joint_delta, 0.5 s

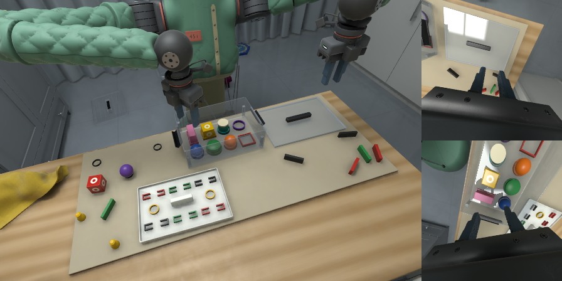R joints 114 46 -104 124 -75 84 -52, 608 -132 132, 0 0 -100, 79 62 0, 54. L joints 124 62 -110 123 108 -90 63, 613 300 182, 0 -1 -100, -8 100 -1, 28. Torso joints 443. Camera 1120 -128 587, -66 7 -74, 19 98 -8

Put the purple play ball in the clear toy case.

R480604489473462528158500
